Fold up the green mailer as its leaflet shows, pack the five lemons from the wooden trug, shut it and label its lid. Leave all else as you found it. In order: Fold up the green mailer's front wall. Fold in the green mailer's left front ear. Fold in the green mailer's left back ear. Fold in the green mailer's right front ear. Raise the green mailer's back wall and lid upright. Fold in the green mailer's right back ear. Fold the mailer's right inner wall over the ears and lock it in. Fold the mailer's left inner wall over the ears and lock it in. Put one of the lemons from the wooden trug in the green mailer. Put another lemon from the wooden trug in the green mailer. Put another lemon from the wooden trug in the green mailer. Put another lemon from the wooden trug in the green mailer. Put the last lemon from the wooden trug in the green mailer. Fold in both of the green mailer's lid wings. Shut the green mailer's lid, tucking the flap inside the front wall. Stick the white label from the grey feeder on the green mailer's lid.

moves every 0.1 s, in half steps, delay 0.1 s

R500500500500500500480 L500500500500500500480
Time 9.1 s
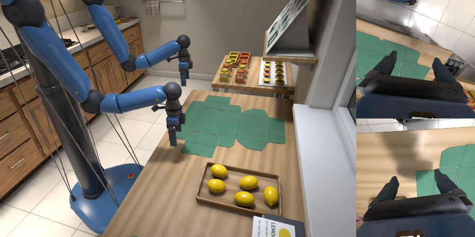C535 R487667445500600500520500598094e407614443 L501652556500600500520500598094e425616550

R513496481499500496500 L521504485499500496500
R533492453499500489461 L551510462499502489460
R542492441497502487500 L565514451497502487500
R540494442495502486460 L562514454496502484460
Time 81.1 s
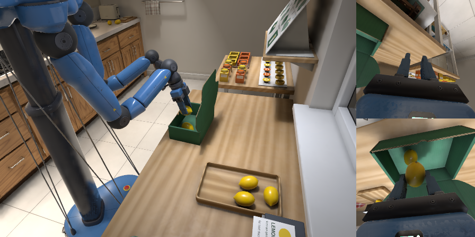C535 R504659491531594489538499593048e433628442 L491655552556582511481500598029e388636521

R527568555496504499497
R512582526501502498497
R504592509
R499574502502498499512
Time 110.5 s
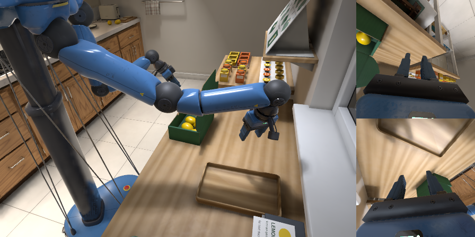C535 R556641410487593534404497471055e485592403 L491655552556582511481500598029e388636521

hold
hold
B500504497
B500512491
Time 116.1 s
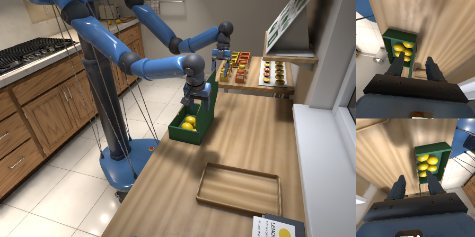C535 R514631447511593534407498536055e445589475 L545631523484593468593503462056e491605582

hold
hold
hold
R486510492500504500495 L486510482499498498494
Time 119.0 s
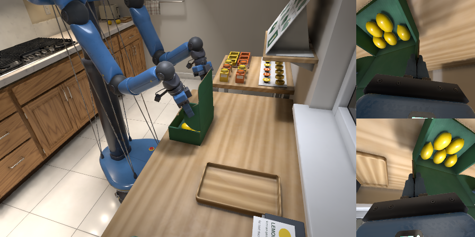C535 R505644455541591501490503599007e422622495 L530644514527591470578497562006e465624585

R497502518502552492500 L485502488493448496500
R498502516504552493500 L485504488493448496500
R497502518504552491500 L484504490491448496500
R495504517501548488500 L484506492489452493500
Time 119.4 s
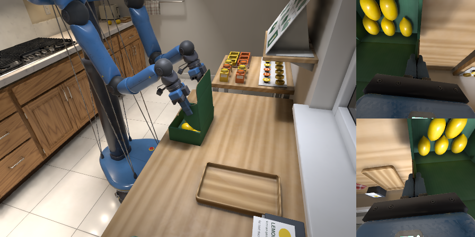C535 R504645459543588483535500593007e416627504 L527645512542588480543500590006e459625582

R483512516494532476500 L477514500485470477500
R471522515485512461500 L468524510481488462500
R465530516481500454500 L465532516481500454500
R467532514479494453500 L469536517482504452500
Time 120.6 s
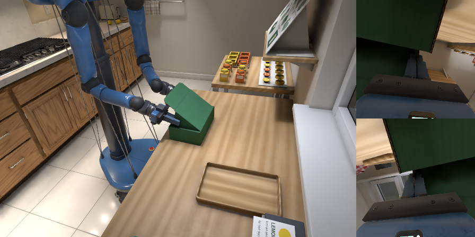C535 R492660465588525460542496591007e372635529 L514660516590524464536505593006e435636612

R500498500500500500500
hold
hold
R500498500500500500515 L499506502502500501515
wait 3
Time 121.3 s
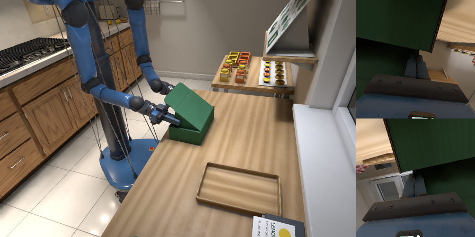C535 R492660466588524460542496591007e372635529 L514660516590524464536504593007e435636612

hold
hold
R475494510 L476492512499502502500
R429482525 L431480534
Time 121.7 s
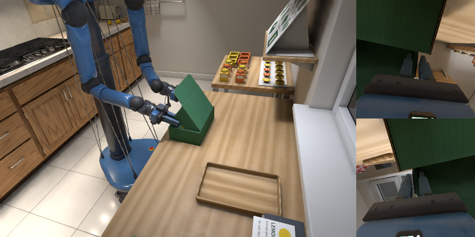C535 R491660466588525460542496591022e370635530 L513660517590524464536504593021e434636614

R409464540489496501497 L425476549497502505500
R421448549473488501500 L460482549495504511500
R449440551462484502500 L508494541493508517493
R479436548456484503495 L548504531491510527500
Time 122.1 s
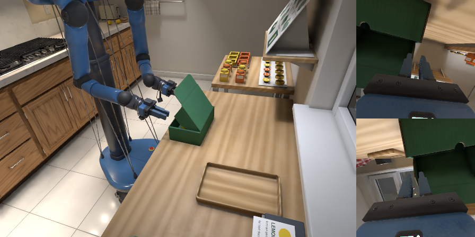C535 R474651475590521462537508593019e354630542 L502657526587529460539509592021e430636628

R497434549454482502491 L568510524489512532487
R507442543458482501500 L571510514489514532500
R513452537465486501500 L563508504488512530500
R516458533468486502500 L558506499487512532500
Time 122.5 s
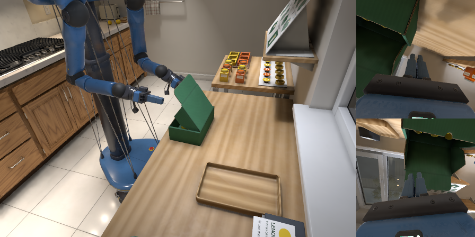C535 R473639484594512468526536590009e348628542 L515659531575544451543524587007e427636627

R519460532468486502500 L559508497487514534493
R524456533462484502500 L567508489486516538500
R532454537458482503503 L575510481484520543500
R537450541454482502491 L581510474483522547500
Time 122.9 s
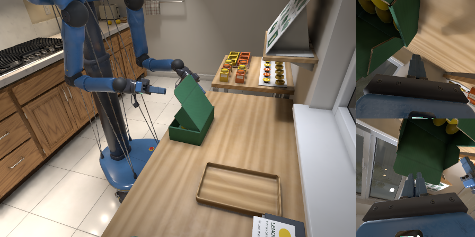C535 R478628492597506477514563576009e349629538 L531661529553557437542547578000e440636613

R545446543448480503500 L579508461483520549500
R554440547443476504500 L574506447483520547500
R570442549439474505500 L551512433485518542500
R583444547436474506500 L523522421487514534500
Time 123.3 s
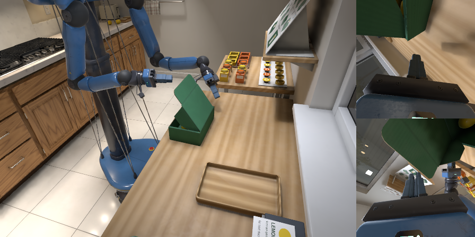C535 R489616502600503492501589545000e359633531 L548663519520560423533570564000e468627600

R596454538441476505500 L492546411492508523500
R604466528450478503500 L470568409497504512500
R575480516470486503500 L471554438
R528492505489494501500 L485522477
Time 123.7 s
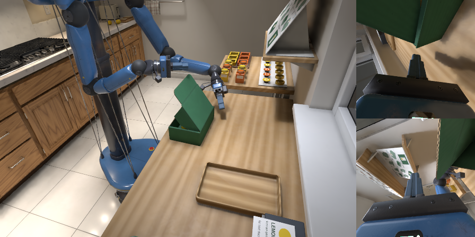C535 R510607509600505507494600505000e382636523 L546674501506558419525578558000e477619590

L492504498500500500500
hold
hold
hold
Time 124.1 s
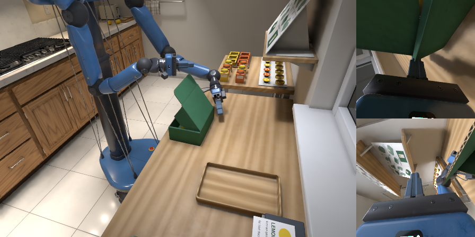C535 R511607510599506509494600502000e383636523 L545674500506558419525578557000e477619589

hold
R501502498 L501502498
R501502498 L501502498
R501502498 L501500498
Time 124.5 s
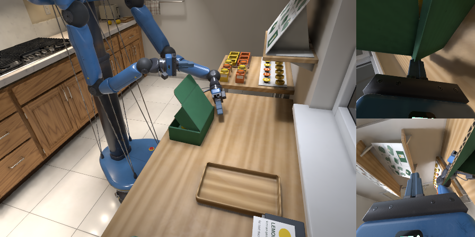C535 R512607510599506509494600503000e383636523 L545675499506558419525578558000e477619589

hold
hold
hold
R488516505 L496500501
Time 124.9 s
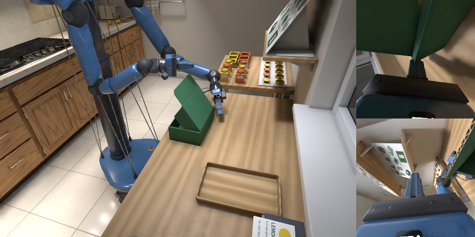C535 R512607509599506509494600502000e383636523 L546675499506558419525578558000e477619589

R475534510 L491500504500498500500
R473540509500498500500 L486500507
R477540508 L486498507
R480542507 L491500504
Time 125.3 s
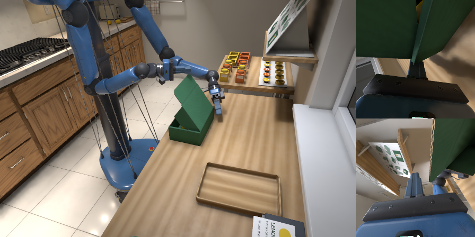C535 R507616511599506509493600503000e375636525 L543675500507558419524578558000e474621591

R481542508 L495502503
R481542508
R481550509
R491556504 L498502499
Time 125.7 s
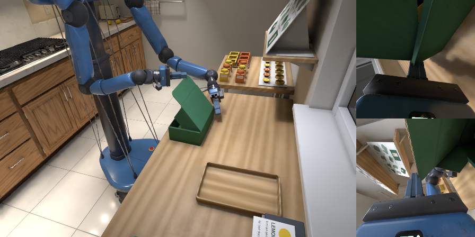C535 R502622513599505509495600502000e369635526 L543675500507558419525578558000e474622591

R504562499
R522566495502498507500
R528558495504498509500
R523556500506500516500
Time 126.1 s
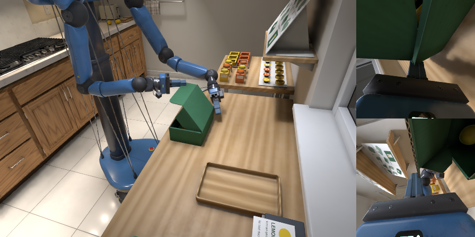C535 R502634513599507509493600503000e366635527 L543675500507558419524578558000e474622591

R518560503508500523500
R509556504508498523500
R501556504509498521500
R495556505509500521500
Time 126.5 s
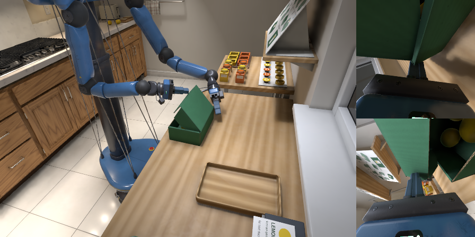C535 R504647513597522510477597510000e370635526 L543675500507558419524578558000e474622591

R488556507507500520500
R485554509508500519500
R486554507508500519500 L498502501
R485554509506498516500
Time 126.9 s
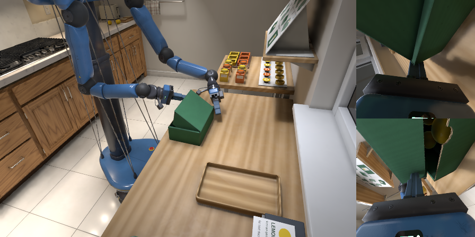C535 R501657514594533511466593514000e369635526 L543675500507558419524578558000e474622591

R485550509507498514500
R493530504504500509500
hold
hold
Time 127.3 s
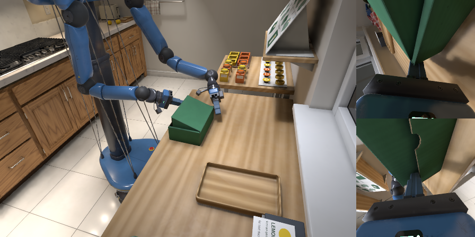C535 R498665516591539513459589517000e367635527 L543675500507558419524578558000e474622591

hold
L492460508504502501500
L479420515507504504500
L459410516509506504500
R502500501 L438424515511508505500
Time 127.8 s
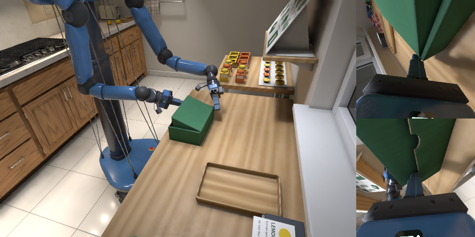C535 R498665516591540513459589517000e367635527 L540664503504561421524576560000e469625594

L420440512511510505500
L410456511511510507500
L403478516509508506500
L406498519507506504500
